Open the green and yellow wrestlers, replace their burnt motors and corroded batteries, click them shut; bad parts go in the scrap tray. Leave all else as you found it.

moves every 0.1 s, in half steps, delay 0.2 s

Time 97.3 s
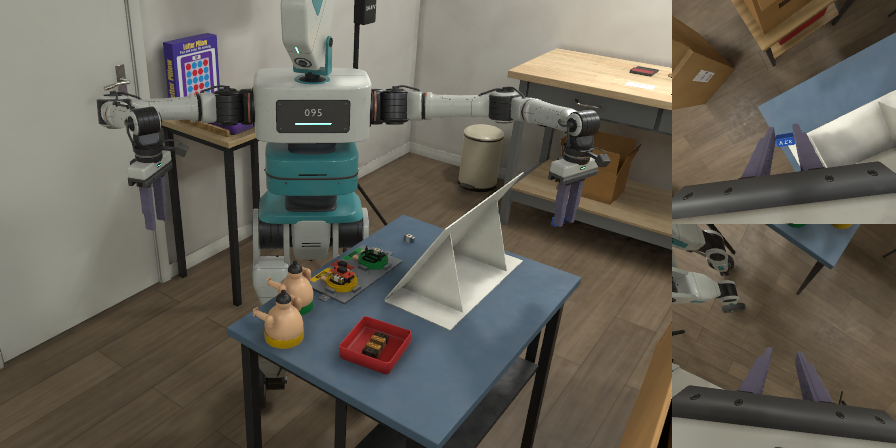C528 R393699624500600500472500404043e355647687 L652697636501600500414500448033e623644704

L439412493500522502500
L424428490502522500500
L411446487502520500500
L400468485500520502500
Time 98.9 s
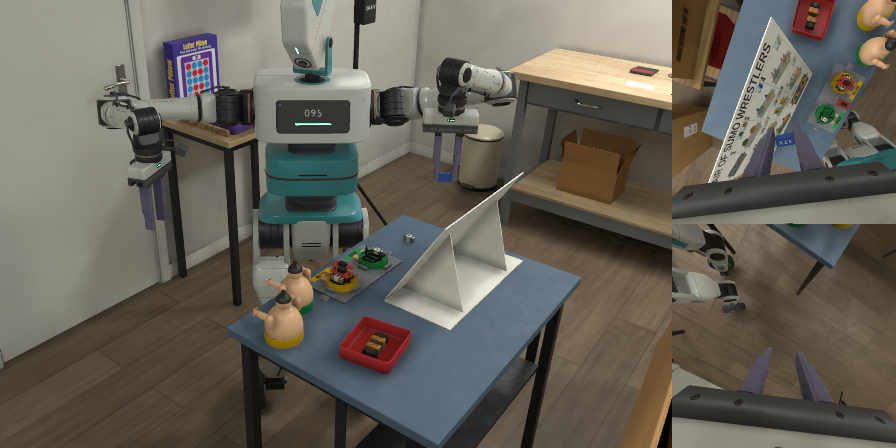C528 R393699624500600500472500404043e355647687 L570670636501600500401501511033e614628692

L399526535501522504500e473480469
L409546533501522504500
L418566529500520502500
L433582523500520502500
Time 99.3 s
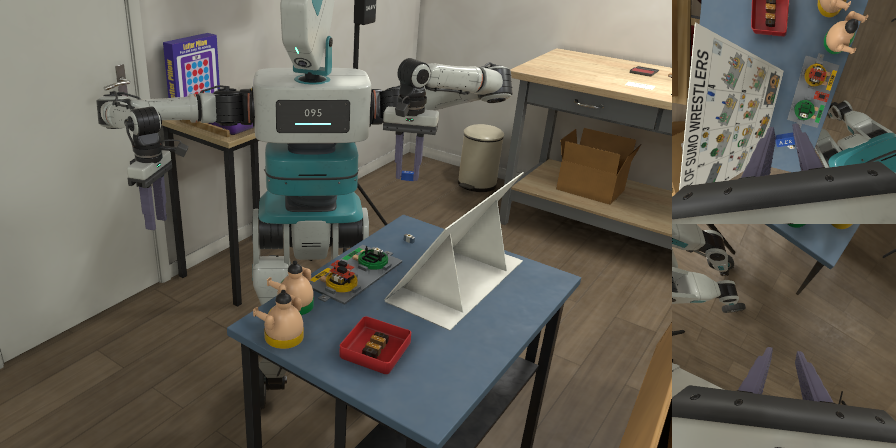C528 R393699624500600500472500404043e355647687 L548674643501600500404501527033e609623685

L447594520501520504500e485522469
L462602515501522504500e487532470
L472604510500522502500e487538468
L479606507500520500500e489542470
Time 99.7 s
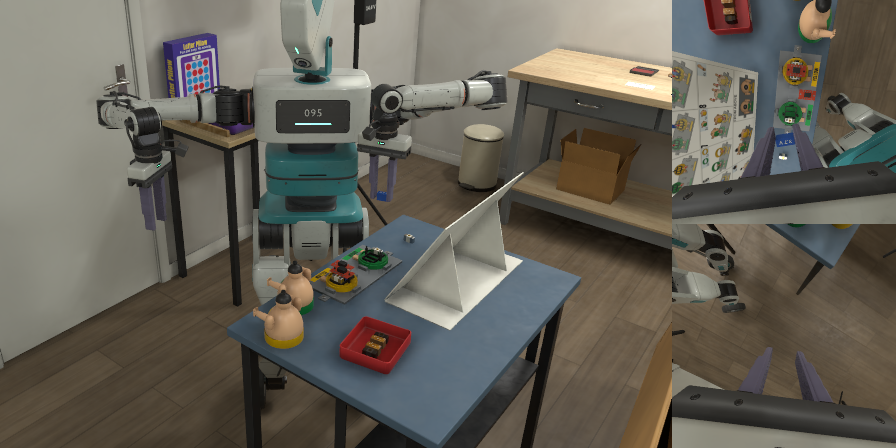C528 R393699624500600500472500404043e355647687 L534693648501600500409501542033e604626677

L486608503500520500500e492544473
L492606502498520502500e493548479
L496598501498518502500e494546483
L498578502500512500500
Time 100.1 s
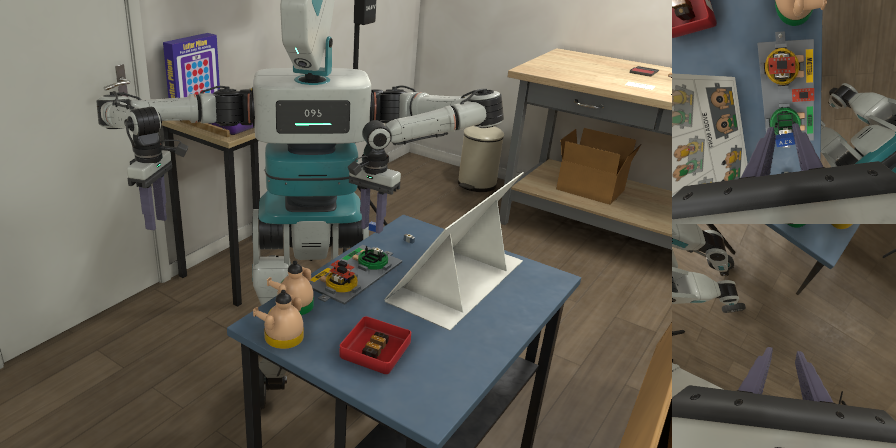C528 R393699624500600500472500404043e355647687 L530717650501600501417500556033e601635669

L498554500
L500528500
hold
hold
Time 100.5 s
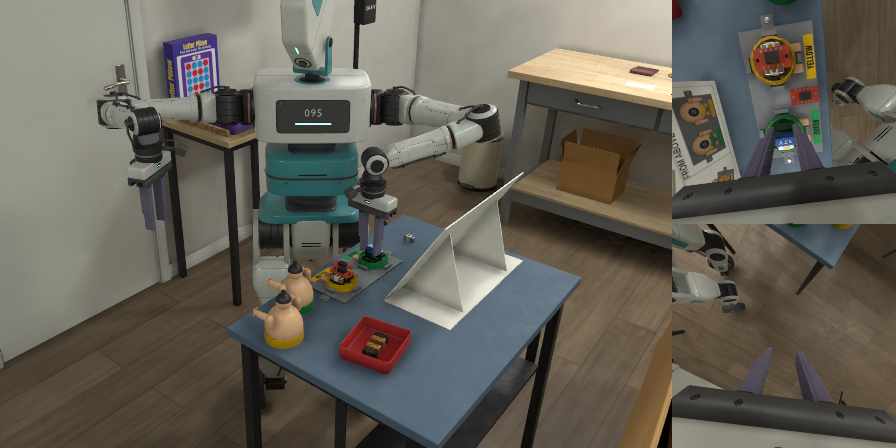C528 R393699624500600500472500404043e355647687 L530733650500600501422500562033e600644666

hold
L502502500
L502504500
L500508500
L500514500
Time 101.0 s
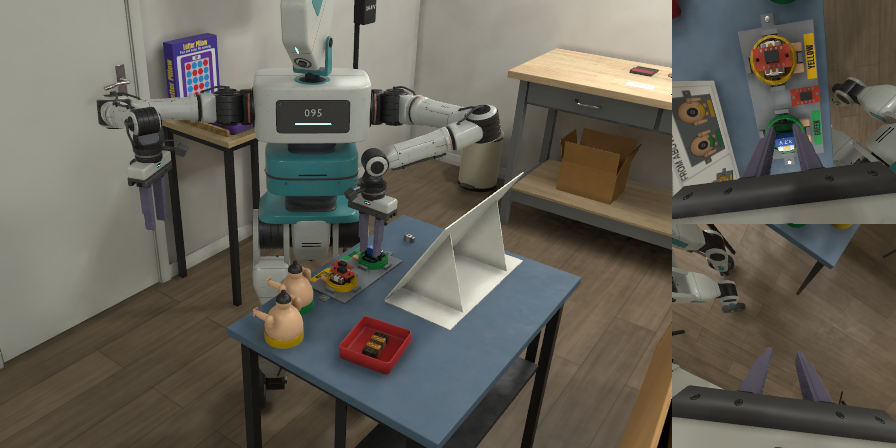C528 R393699624500600500472500404043e355647687 L530733650500600500422500562033e600644666

L500522500
L500524500
L500520500
hold
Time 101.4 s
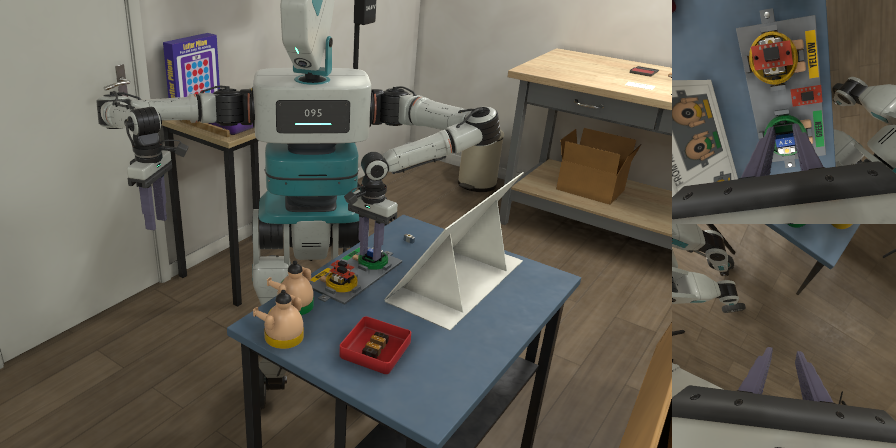C528 R393699624500600500472500404043e355647687 L530736650500600500421500562033e599646665

hold
L502510500
L502502498498500502510
L502500498498500500509
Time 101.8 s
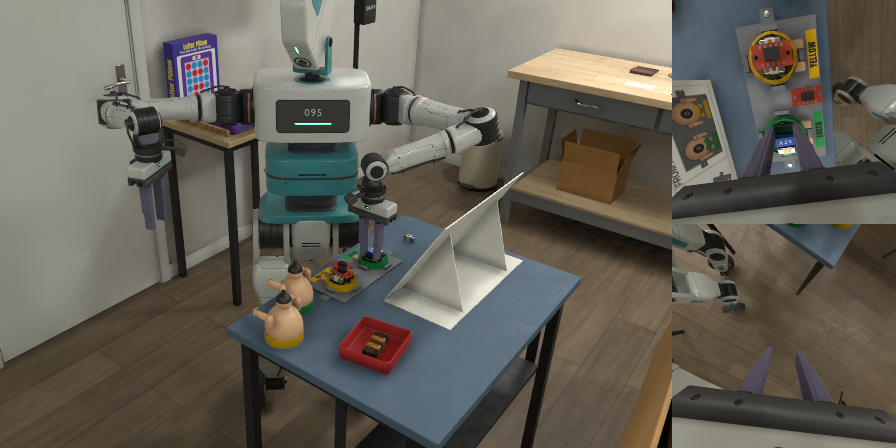C528 R393699624500600500472499404043e355647687 L530736650501600501421500562033e599646665

hold
hold
hold
hold
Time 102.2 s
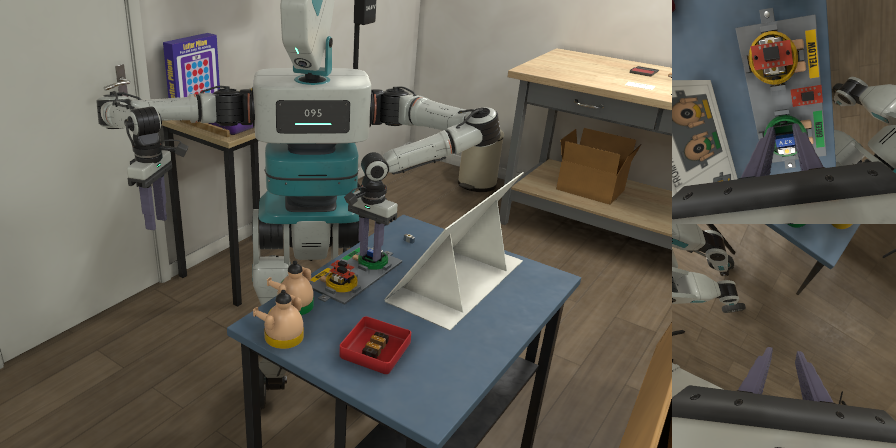C528 R393699624500600500472500404043e355647687 L530736650500600500421500562040e600646666

hold
hold
R525500503500496500500 L500478500
R553502507500492500500 L500452500500498500500
R580502509500488500500 L506426499500486500500
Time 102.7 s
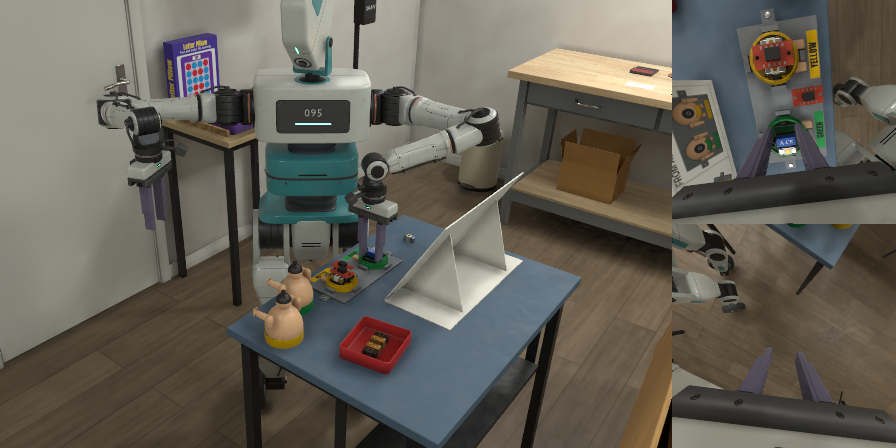C528 R393699624500600500472500404043e355647687 L530735650500600500421500562042e600646666

R599502511500484500500e522486454 L512410499500474500500e516454525
R605502511500482500500e529482446 L522406499500470500500e522454534
R605502511500482500500e536486443 L532408497502470500500e530462541
R605502511502482498500e542488439 L544414494502468500500e531470546
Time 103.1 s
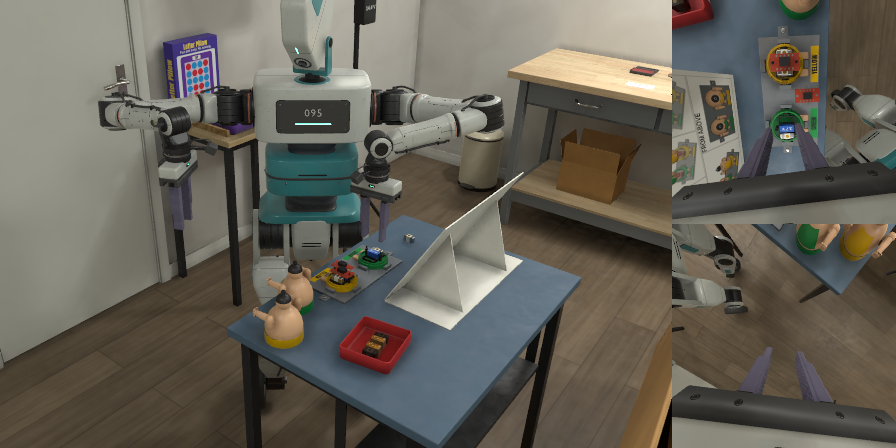C528 R412699626499600499483499401043e359646680 L532718649500600499414501551042e602638669

R605502511502484498500e548488438 L552418494502468500500e534476552
R605502511500484500500e555488436 L556420494500470500500e532482552
R605502511500482500500e564488437 L558422493500470500500e527488547
R605502511500482498500e568490440 L560422495502468500500e520488543
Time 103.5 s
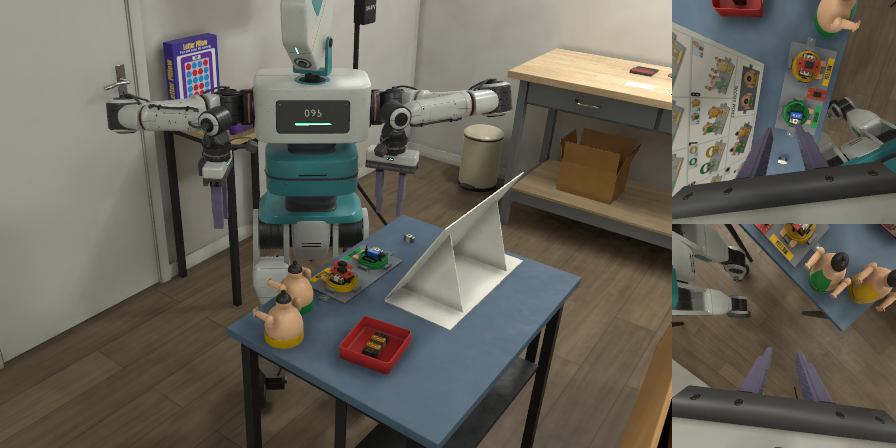C528 R435700629499600500496500400043e369642666 L542698648500600500404500529042e609631680

R605504511500482498500e574490445 L560422495502468498500e517488537
R605504511500482498500 L558422493500470498500e511488532
R603502510500484498500 L556426494500470498500e508488527
R603502512500484498500 L546440496500476500500e504490520
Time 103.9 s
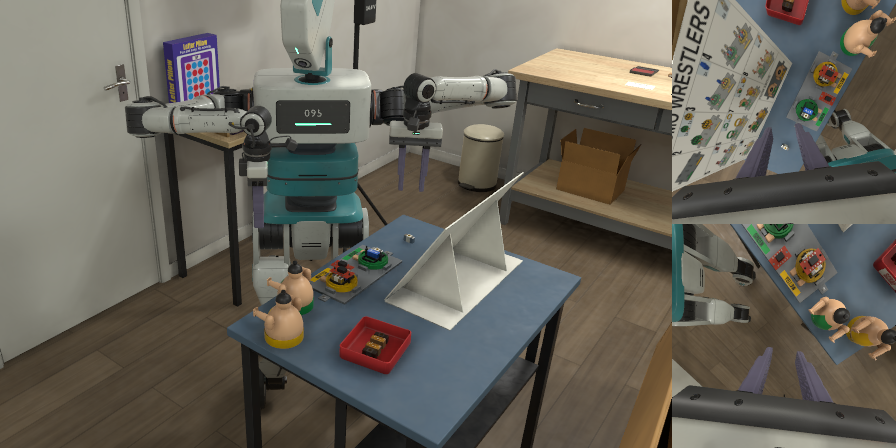C528 R459700632499600500510500401043e385640652 L555681647500600500400500505042e614629690

R605502511500482498500 L532458497500484500500
R605502511500482500500 L518480498502492498500
R605502509500484500500
R605502509500484498500
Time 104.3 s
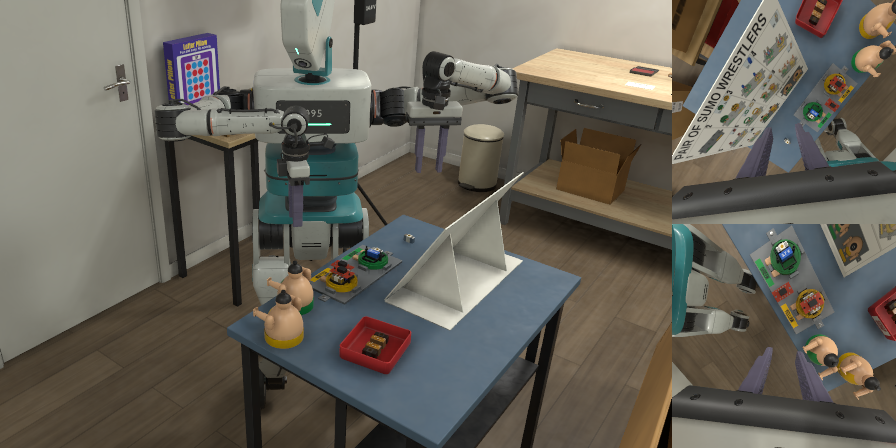C528 R482701635499600500523500403043e405638643 L564669647499600500401499489042e616627696

R601502510500482498500e591498494 L500500500500500500500
R582502510500486498500e574496500
R559502507500490498500e552498503
R529502502
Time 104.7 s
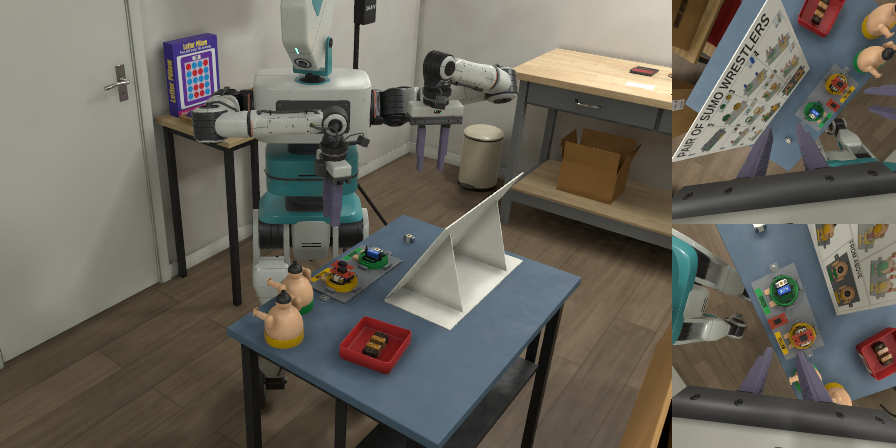C528 R505701637499600500536500407043e428638640 L565669647500600500401500488042e615627695

R508500500
hold
hold
B499500500
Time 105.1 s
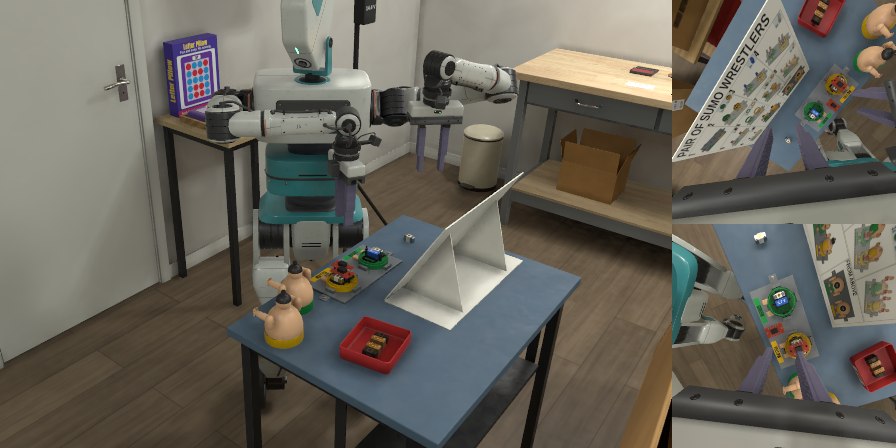C528 R511702638499600500538500408043e436638640 L565669647500600500401500488042e616627695

B491500500
B477500500
L499498504 B462500500
B452500500
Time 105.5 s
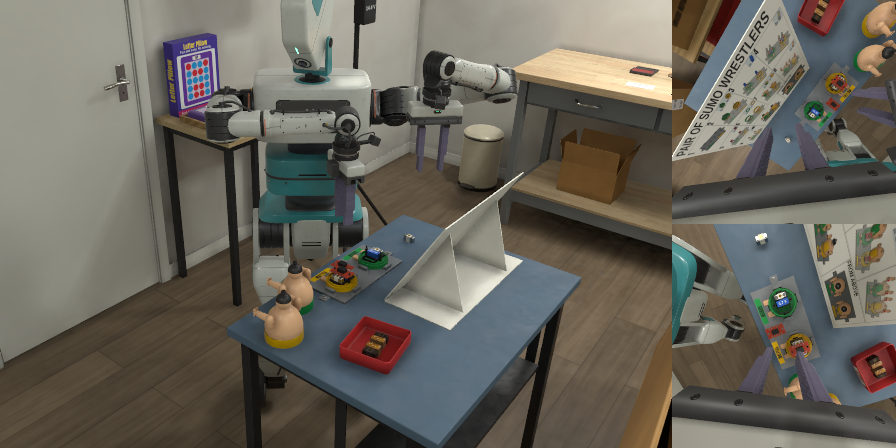C528 R510702640500600500538500408043e436638641 L565669648500600501401500488042e615627697

B447500500
B448500499
B454500499
R500500498 B466500500
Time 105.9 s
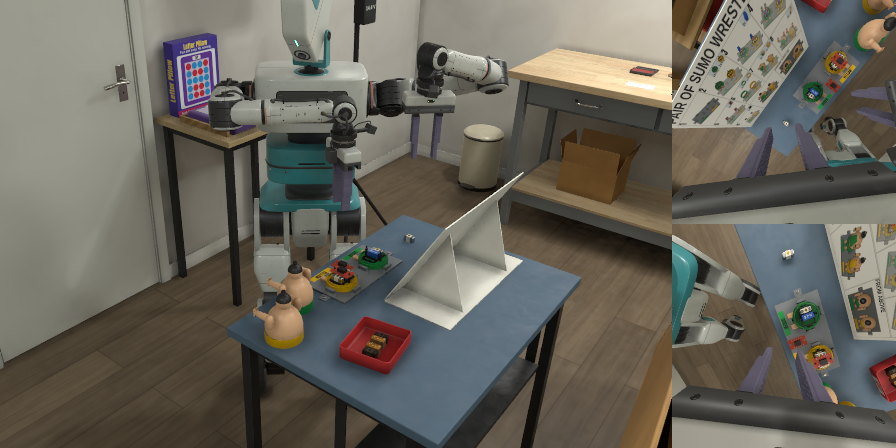C528 R509701662500600500538500408043e434638661 L563669671500600500401500488042e614627716

B481500500
B495500503
B504500512
B507500525
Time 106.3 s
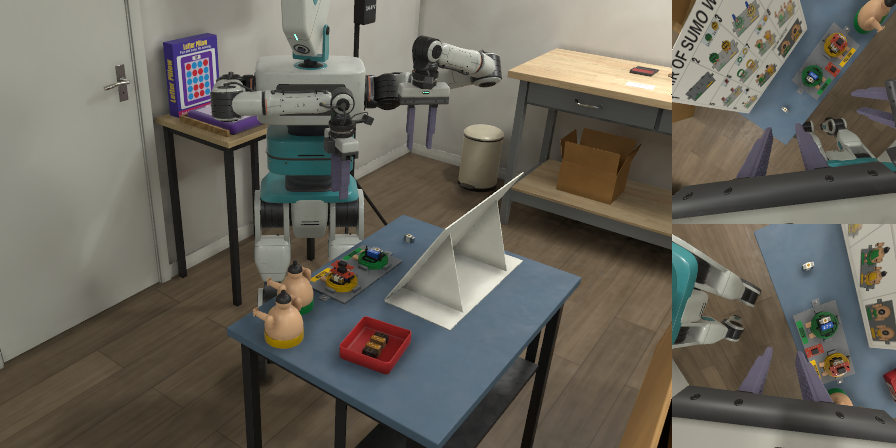C528 R508701676500600499538499408043e433638677 L562668684500600500401500488042e613627732

L502500502 B508500538
L503500503 B510501549
R502500502 B512501559
B513501566
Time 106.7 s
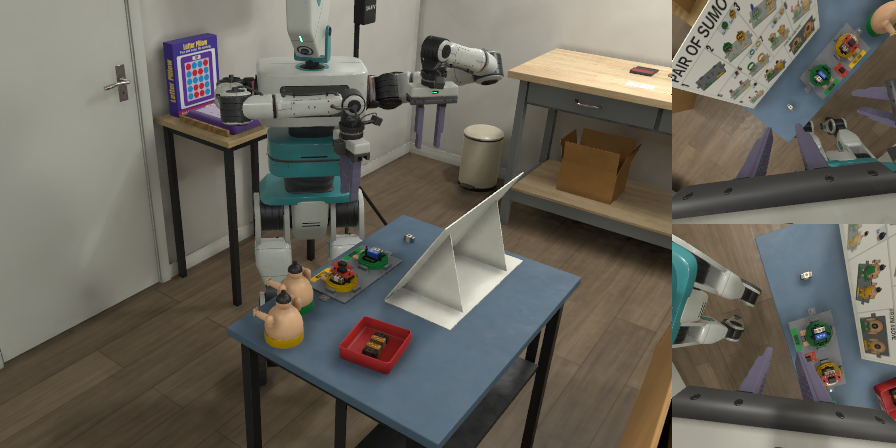C528 R517701675500600500546500411043e440638671 L570669688500600500402500479042e616627739

B513501571
L500500502 B514501572
B514501571
L500500500500498500500 B513501568
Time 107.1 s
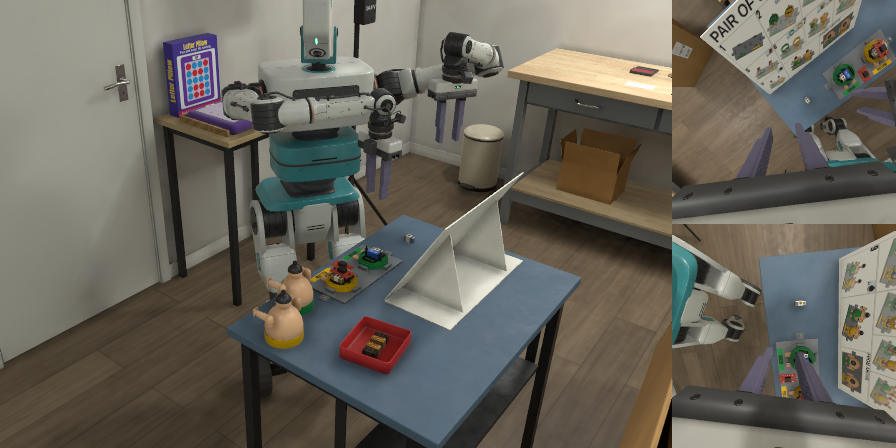C528 R537701678500600500564500423043e462638659 L586669702500600500409500460042e620627760

B512501562
B511500553
B508500542
B506500529
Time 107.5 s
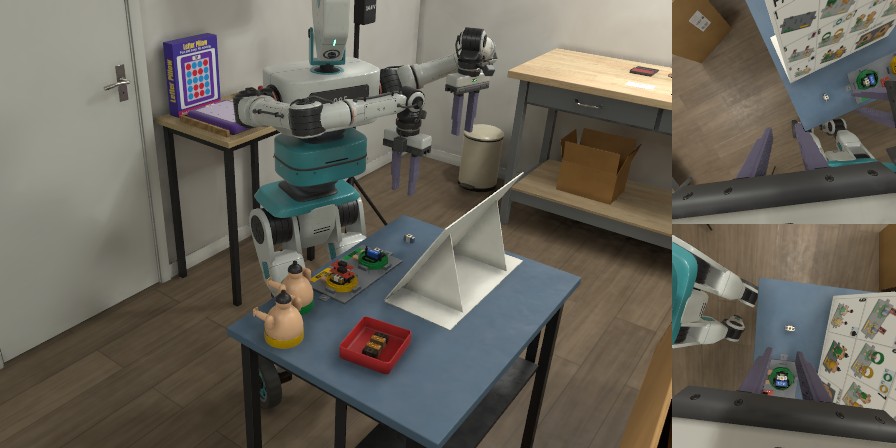C528 R555701684500600500578500437043e486638651 L599669718500600500419500441042e620627783

L498500498 B503500516
R498500498 L499500496500502500500
hold
hold
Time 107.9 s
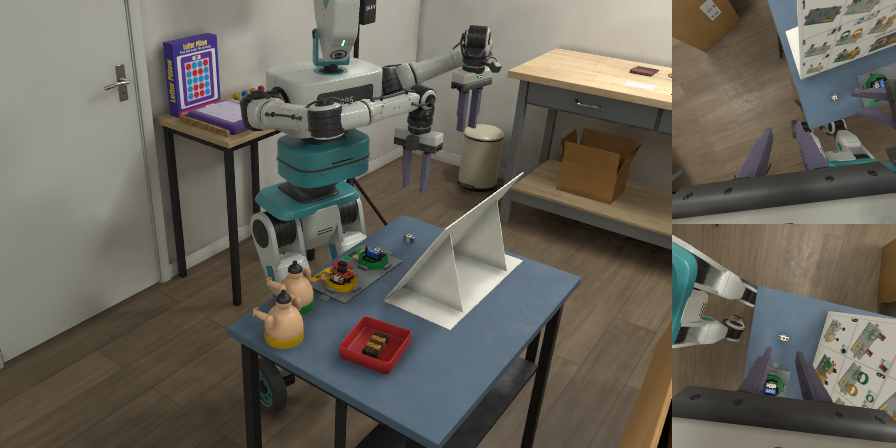C528 R562701688500600500583500444043e498638648 L602669724500600500424500435042e618627793

hold
hold
R500522498500502500500
R497548497500504500500
R497574497500508500500
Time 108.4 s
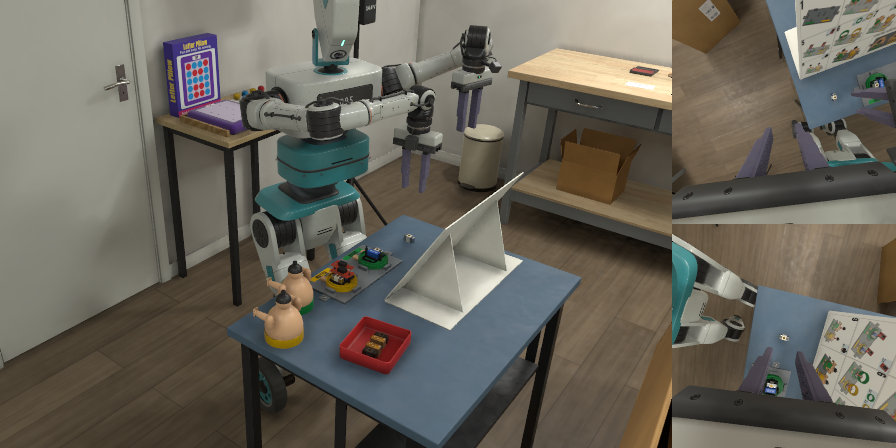C528 R561701688500600500583500444043e497638648 L602669724500600500423500436042e618627793

R497590497500510500500
R497598495500508500500e499546494
R497596495500508500500e499544496
R499576496500508500500e500536498
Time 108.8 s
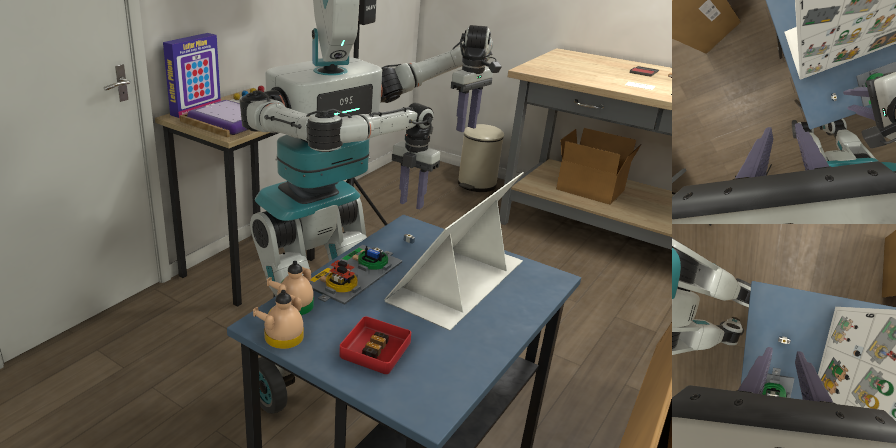C528 R561717687500600500579500439043e498646647 L602669724500600500423500436042e618627793

R500552500500506498500
R500526500
R500508500
hold
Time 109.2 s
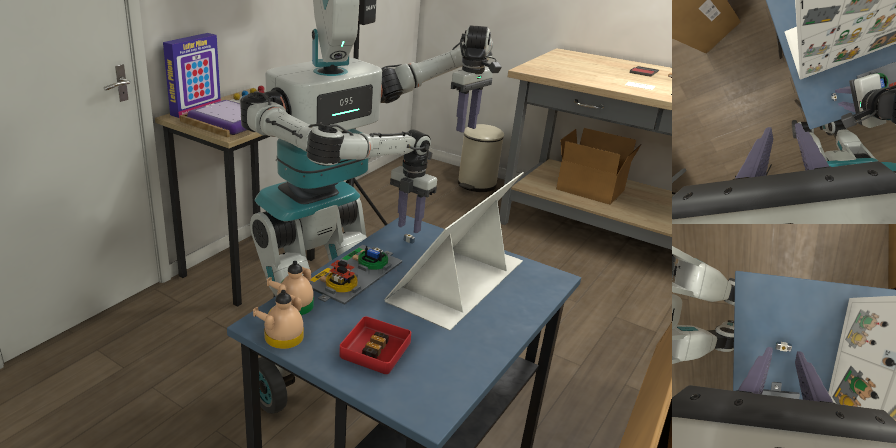C528 R560734686500600500576500435043e498654647 L602669724500600500423500436042e618627793

hold
R498512500
R498526500
R498530500
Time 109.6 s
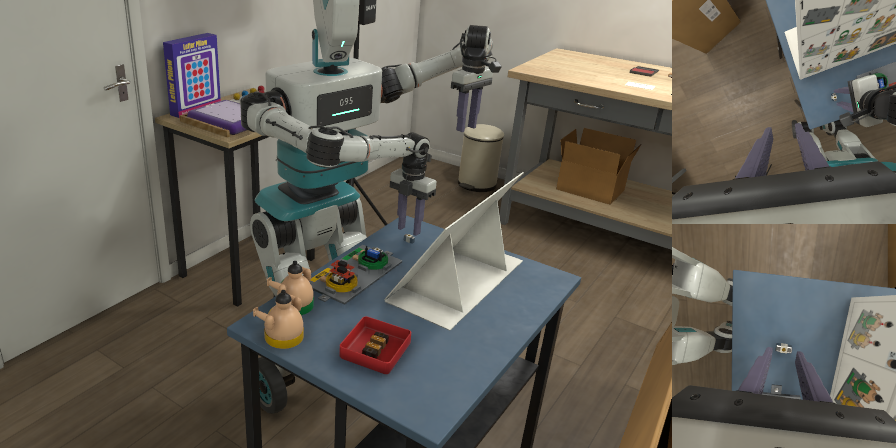C528 R560735686500600500576500435043e498655647 L602669724500600500423500436042e618627793

R500526502
R500516500
R500506500
hold
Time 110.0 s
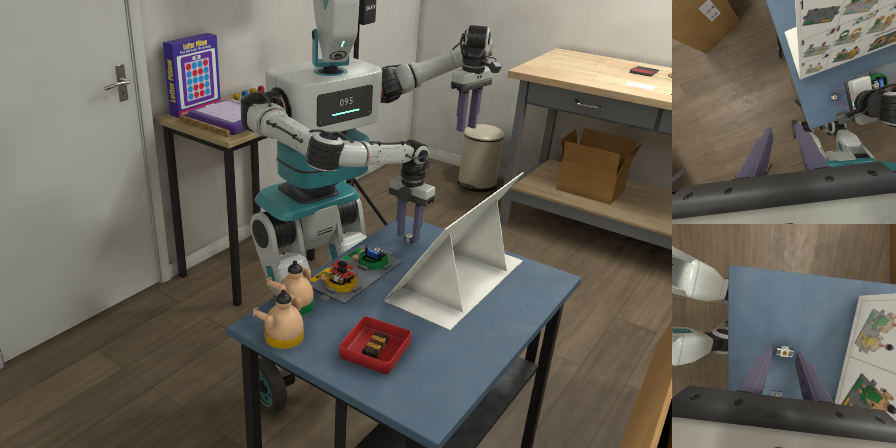C528 R560741686500600500576500435043e498658647 L602669724500600500423500436042e618627793

R500500500502500500481
hold
hold
hold
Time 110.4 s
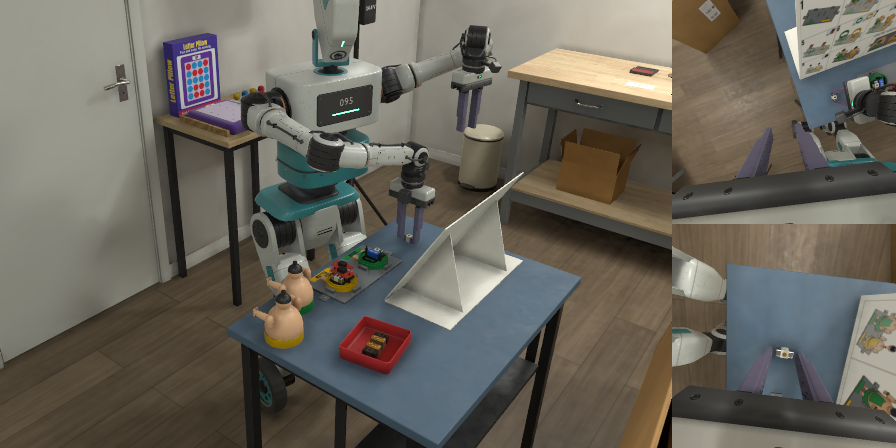C528 R560742686500600500576500435043e498659647 L602669724500600500423500436042e618627793

hold
hold
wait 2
R498478498
R492458492
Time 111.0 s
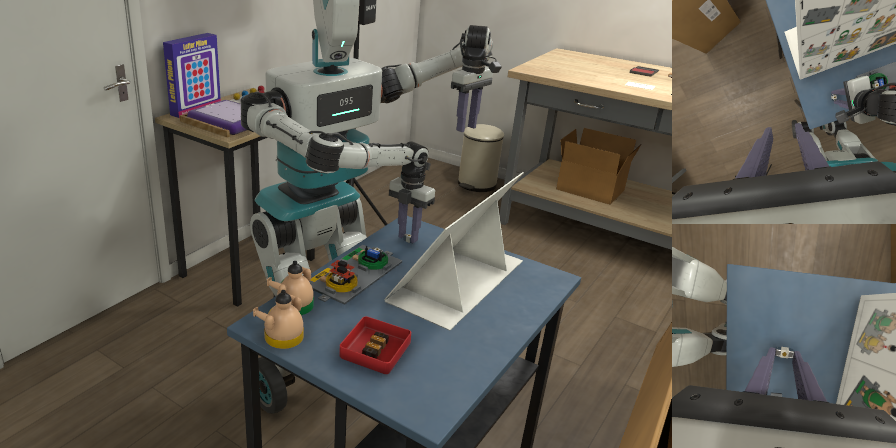C528 R560742686500600500576500435033e498659647 L602669724500600500423500436042e618627793

R475448471
R458448450500498502500
R445460437e438470463
R441474431500498500500e426476461
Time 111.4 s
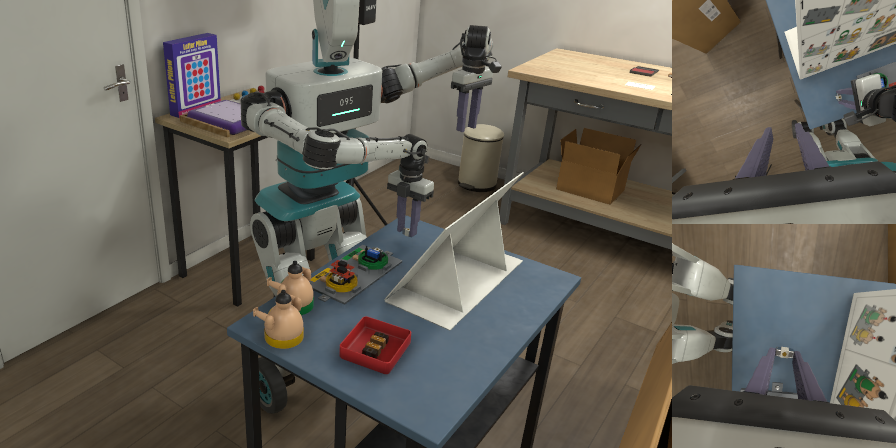C528 R558734683501600500576499435033e494655644 L602669724500600500423500436042e618627793

R439482428498496500500e420484465
R437488428e424492472
R439490428500498502500e419494475
R439494428e424496482
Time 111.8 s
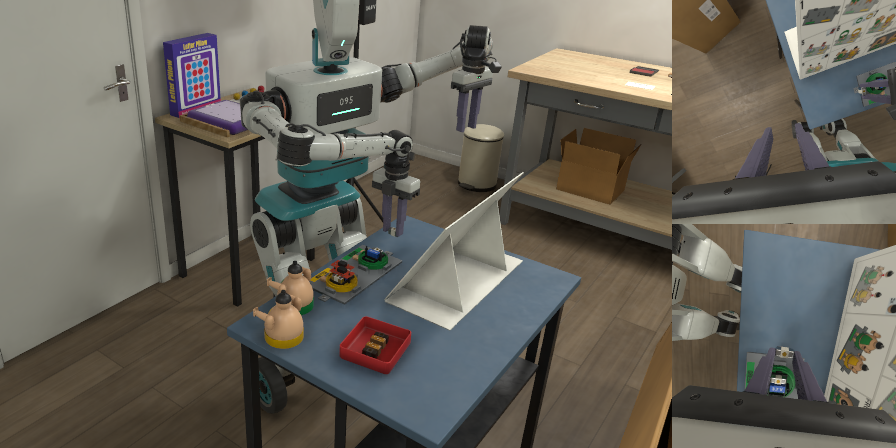C528 R545727668501600500577499437033e478650635 L602669724500600500423500436042e618627793

R444508435500498502500e431504487
R453520447e445508492
R473532469498498500500
R492536490
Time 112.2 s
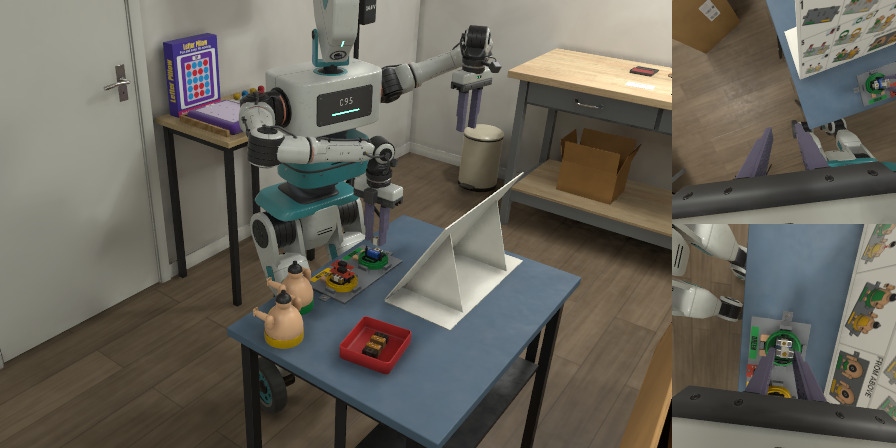C528 R532726652500600501578500438033e460649630 L602669724500600500423500436042e618627793

R502524500
hold
hold
hold
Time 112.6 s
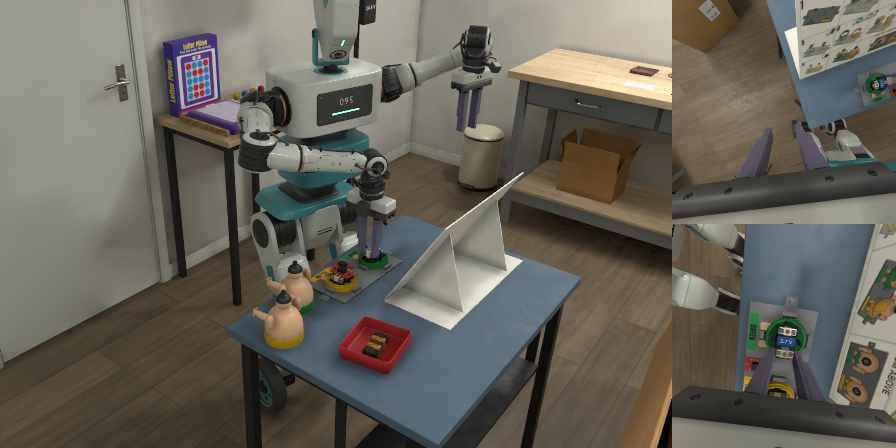C528 R528733648500600500579500438033e457652630 L602669724500600500423500436042e618627793

R500500500
R500504502
R500510502
R500516500
R500522500
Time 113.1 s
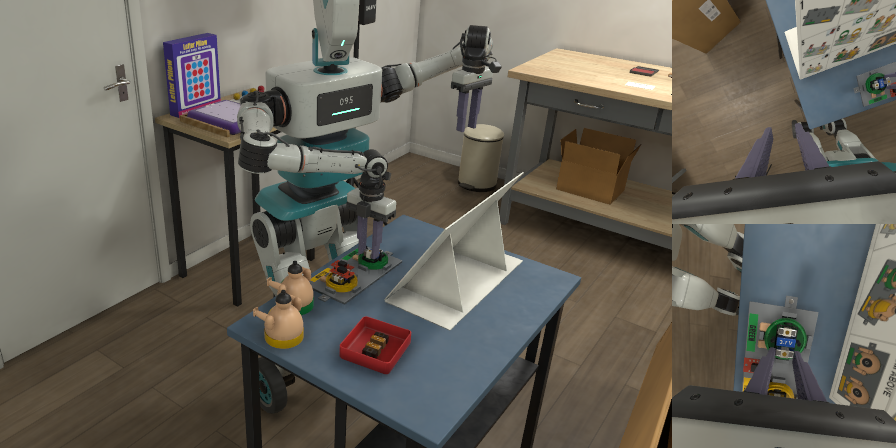C528 R529734649500600500579500438033e457652630 L602669724500600500423500436042e618627793

R498526500
R498524500
hold
R498520500500502502500
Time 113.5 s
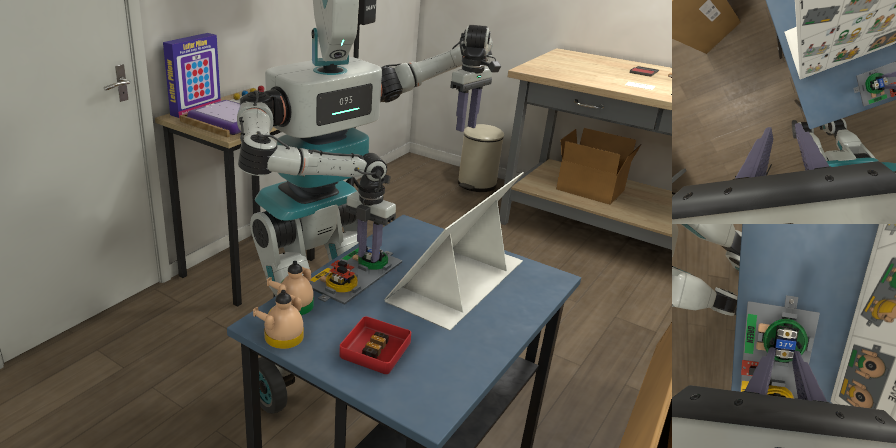C528 R529736649501600500579499438033e457654630 L602669724500600500423500436042e618627793

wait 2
R500510498
R500502498500502500510
R500500498500502500509
hold
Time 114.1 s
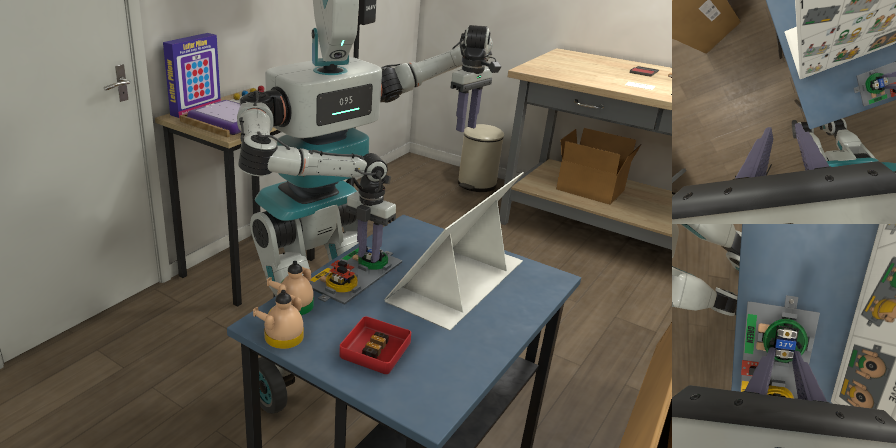C528 R529736649500600500579500438033e457654630 L602669724500600500423500436042e618627793

hold
hold
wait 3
R500482500
R496466499500500500527
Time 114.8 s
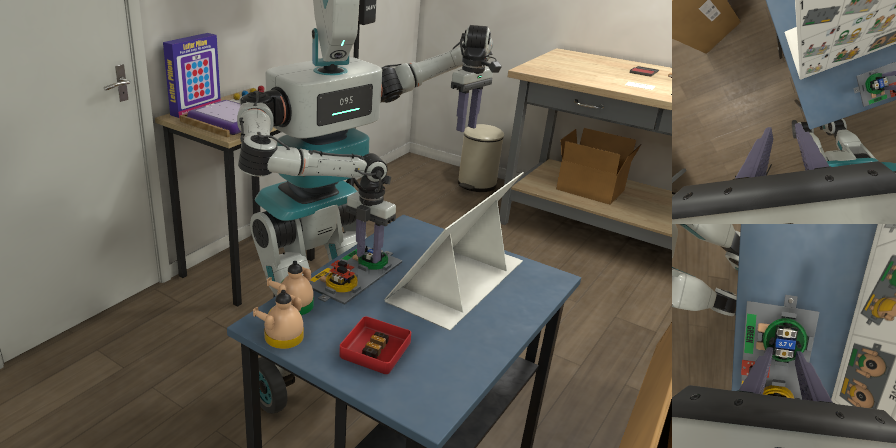C528 R529736648500600500578500438042e457654630 L602669724500600500423500436042e618627793

R475470497
R450488497
R436510496e438500499
R433528495e439506501
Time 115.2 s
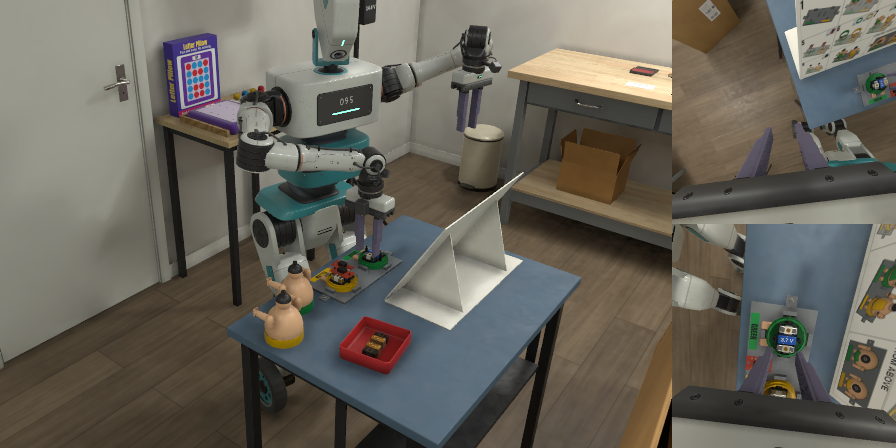C528 R526731648500600500578500438042e454652630 L602669724500600500423500436042e618627793

R446530496500498502500e451506503
R463522498
R481510498
R494504501
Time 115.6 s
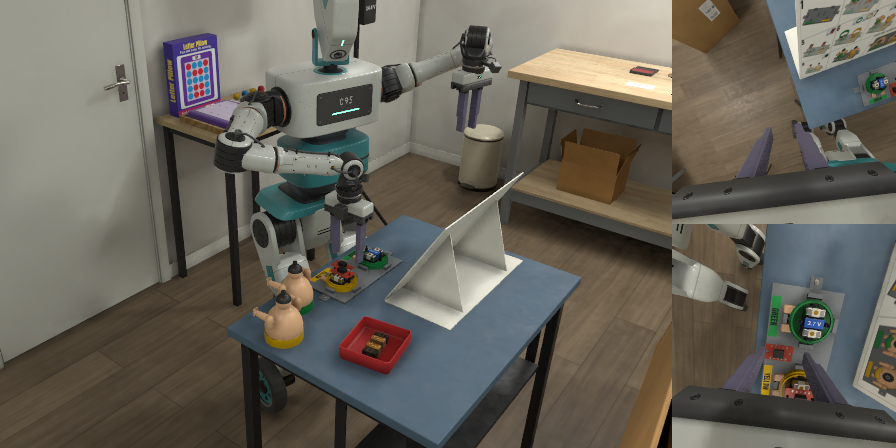C528 R513735647500600500579500438069e441653630 L602669724500600500423500436042e618627793

hold
hold
R500514500
R502528500
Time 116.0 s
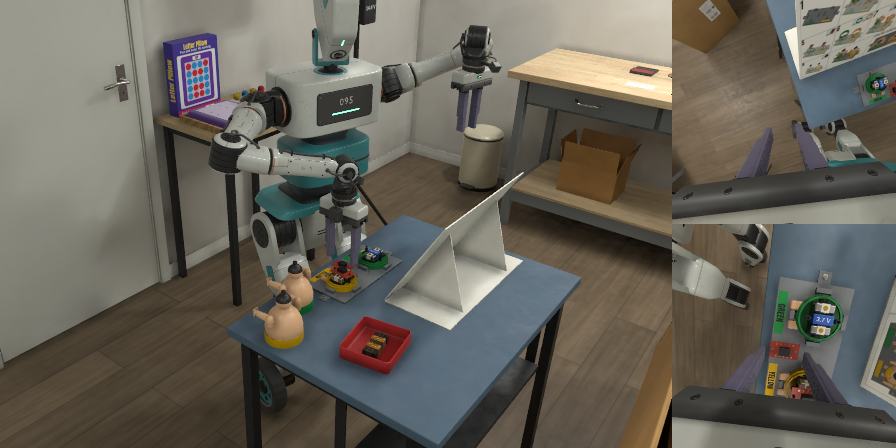C528 R510737647500600500579500438069e439653630 L602669724500600500423500436042e618627793

R502528502
R500520502
R500512500
hold
